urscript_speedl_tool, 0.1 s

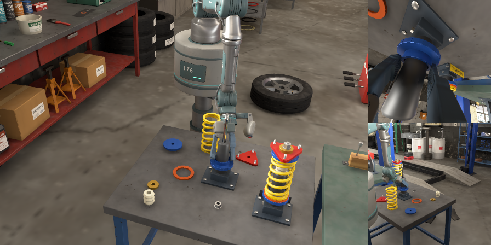R 212 859 1128, 5 74 -68, 100 1 9, 61. Base. Camera 972, 2 53 85, 100 -3 0

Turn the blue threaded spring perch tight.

speedl(in_tool([-0.024, -0.012, 0.024, 0.96, -0.01, 0.98]), a=5)
rq_move(108)
set_base([0.000, 0.000, 0.00])
